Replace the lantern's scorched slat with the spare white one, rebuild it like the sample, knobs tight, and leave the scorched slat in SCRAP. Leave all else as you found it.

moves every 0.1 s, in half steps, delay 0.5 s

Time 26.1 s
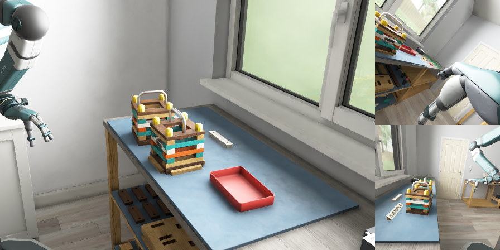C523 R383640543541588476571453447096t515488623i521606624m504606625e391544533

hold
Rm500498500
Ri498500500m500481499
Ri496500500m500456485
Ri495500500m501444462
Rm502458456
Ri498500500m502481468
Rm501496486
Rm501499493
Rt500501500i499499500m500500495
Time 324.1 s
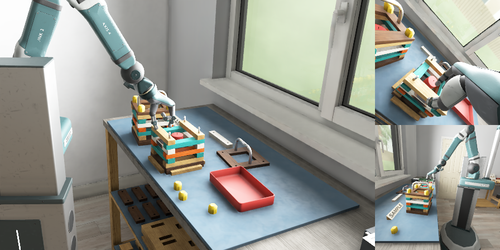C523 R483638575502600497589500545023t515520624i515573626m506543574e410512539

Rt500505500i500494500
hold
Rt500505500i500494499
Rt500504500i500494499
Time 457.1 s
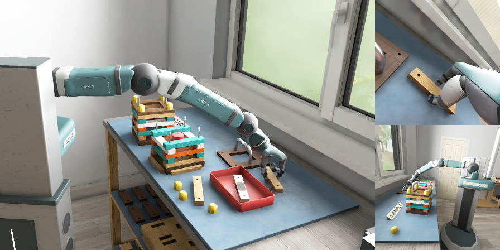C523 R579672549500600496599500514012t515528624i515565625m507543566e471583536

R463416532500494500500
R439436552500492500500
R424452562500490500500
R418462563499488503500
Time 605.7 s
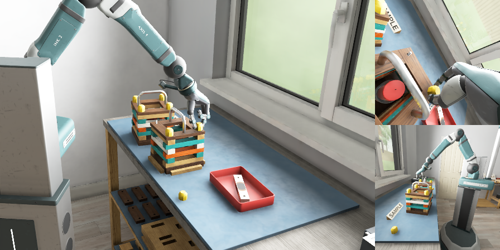C523 R515635576499598481583511554010t515528624i517564624m507543571e431522544

R501498511444406494500
R496498514444398485500i500499500
R492500511447398474500
R490502510453406469500
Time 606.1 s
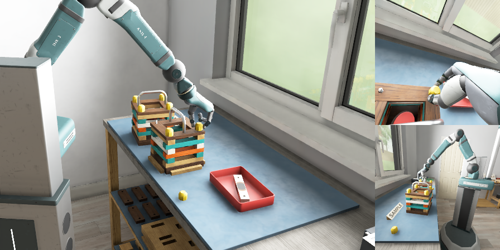C523 R515635575492596527599511490012t515527624i516565625m507543571e430521542

R492502507471442477500
hold
Rt500502499
hold
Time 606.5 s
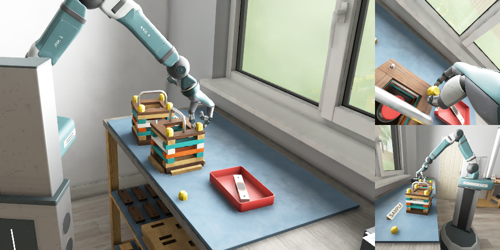C523 R515635576493599490590511542015t515525624i517567625m507543571e431522544

hold
hold
hold
hold
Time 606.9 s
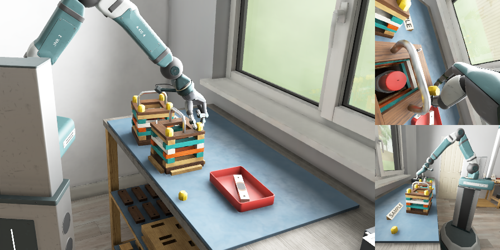C523 R515635576518594470566512575015t515525624i517566625m507543571e429521545

Rt500503500
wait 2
Rt500499500i499494501m500500503
R501500502503506505500t501510498i500494499m500500502
R505500497521540518500t501518496i501487496m500500498
R510500492539578529500t501519495
R510498490549596528500t502520495i502485495m500500497
R507500487553602521500t502516496i502488496m500500498
R501500486558602509500t501505499i501496499m500500501
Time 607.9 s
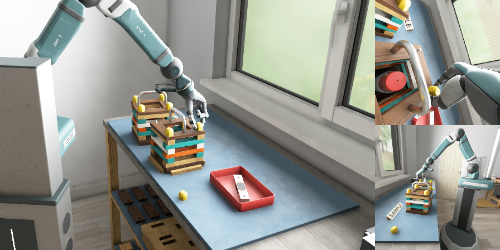C523 R514635576517594470566512574014t515525624i516564626m507543573e429521545

R499502485554586502500t501498500i500501500
R500500496511516499500t500497500i499503500
R502498508463442500500t500497500
R502500512444406494500
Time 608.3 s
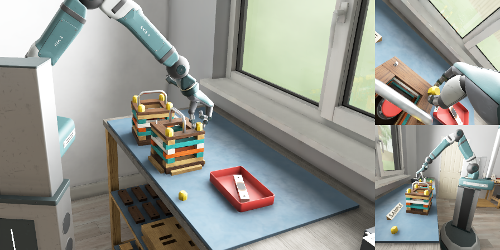C523 R515635576489599498595511530011t515527624i516563625m507543570e431522544

R498500513444400485500t500506500i499497500m500500503
R491500509447400474500t500506500
R489500508457414471500t501501500
R497500504492482493500t500506499i501496499
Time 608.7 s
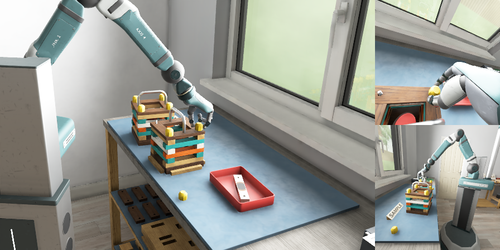C523 R515635575490597521599510500015t515525624i516566625m507543571e430521542

R507498496528556521500t501518495i503484495m500500498
R509498491548594529500t502528490i504475490m500500497
R507500487554602520500t502518495i502484495m500500498
R501500486558602509500t500505499i501496499m500500501
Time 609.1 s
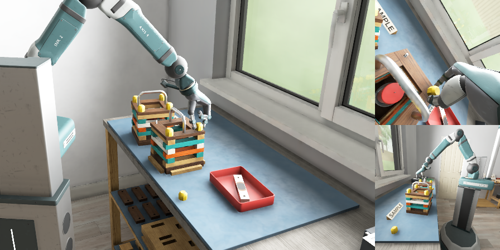C523 R515635576506597476577511563014t515526625i515566625m507543573e431522544

R499500487554586502500t500497500i500502500m500500502
R500500496510518501500t500495500i500504500
R501498506464444501500m500500501
R502500512444406494500
